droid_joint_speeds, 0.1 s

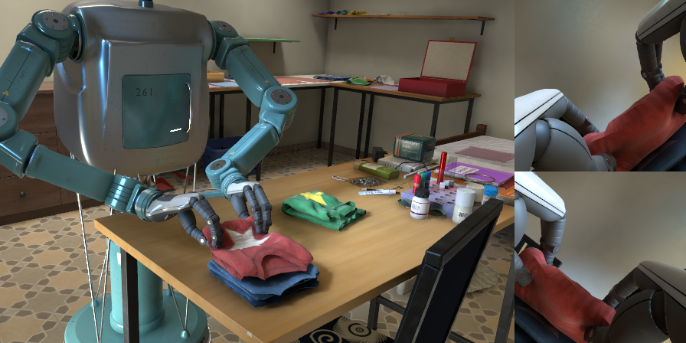R joints 54 43 -85 94 -55 -45 123, 609 -154 63, 72 24 -65, 65 10 75, 2, tips 15 40 122, 17 58 124, 5 57 124. L joints 69 7 -107 75 -36 -65 122, 614 -56 64, 72 -24 -65, -65 10 -76, 2, tips 14 -39 123, 16 -57 125, 3 -56 124. Torso joints 257. Base. Camera 1267 -648 440, -71 64 -28, 66 75 4

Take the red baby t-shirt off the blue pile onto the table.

[0.07, 0.04, 0.02, 0.13, 0.17, 0.00, -0.16, 1.00, 0.000, 0.000, 0.000, 0.000, 0.000, 0.000, 0.000, 0.000, 0.000, 0.06, 0.05, 0.06, 0.15, 0.07, -0.02, -0.12, 1.00, 0.000, 0.000, 0.000, 0.000, 0.000, 0.000, 0.000, 0.000, 0.000, 0.000, 0.000, 0.000, 0.00]
